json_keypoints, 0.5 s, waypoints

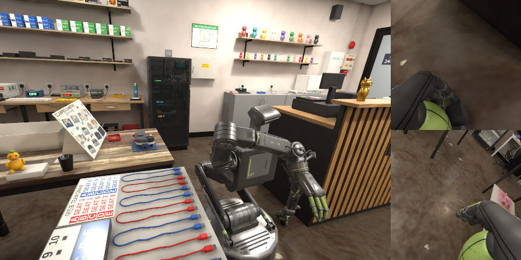R 423 -44 745, 0 0 -100, 100 0 0, 96, tips 15 -12 123, 21 106 124, 4 106 125, -13 107 122, -28 104 102. L -26 518 35, 17 23 -96, 98 -15 14, 22, tips 15 -21 124, 15 -72 125, 6 -45 63, -10 -42 57, -22 -42 51. Base. Camera 772 -706 1244, -86 39 -32, 40 92 4
{"right": {"points": [422.4, -43.9, 865.4, 364.5, -44.2, 745.4, 480.5, -44.2, 745.5], "thumb": [15.0, -12.1, 123.1], "index": [21.1, 105.6, 124.2], "middle": [4.0, 106.3, 125.3], "ring": [-12.5, 106.7, 121.6], "little": [-28.2, 104.4, 102.2]}, "left": {"points": [-46.5, 490.9, 149.9, -5.3, 515.2, 37.8, -46.6, 521.6, 32.0], "thumb": [14.8, -21.1, 124.1], "index": [15.4, -71.7, 125.3], "middle": [6.3, -44.8, 62.7], "ring": [-9.7, -41.8, 56.8], "little": [-21.8, -41.7, 51.5]}, "base": [0.0, 0.0, 0.000]}

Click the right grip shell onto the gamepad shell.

{"right": {"points": [422.5, -44.0, 865.4, 364.5, -44.2, 745.4, 480.5, -44.3, 745.5]}, "left": {"points": [-46.0, 491.2, 181.8, -12.3, 516.6, 68.7, -38.5, 520.6, 65.0], "thumb": [16.8, -36.1, 121.1], "index": [16.6, -57.2, 122.2], "middle": [6.3, -44.9, 62.5], "ring": [-10.2, -42.3, 56.2], "little": [-21.8, -41.7, 50.5]}, "base": [-0.1, 0.0, 0.000]}
